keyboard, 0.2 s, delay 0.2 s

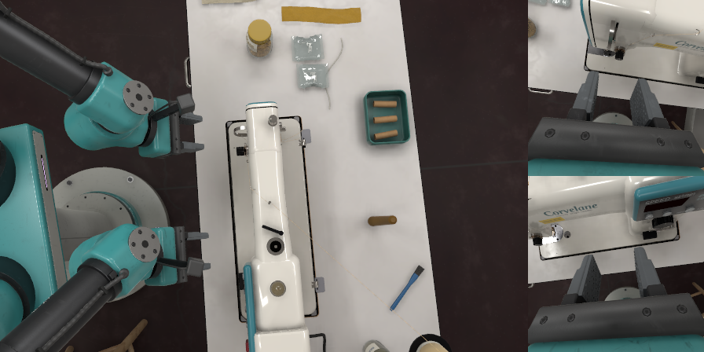R -115 829 -41, 65 76 5, 8 0 -100, 44. L -129 820 178, 66 75 5, 8 0 -100, 43. Camera 1834, 1 99 12, 100 -1 0

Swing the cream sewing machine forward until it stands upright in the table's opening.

R> a4 r4 s2 z49 L> a5 r5 w3 z51
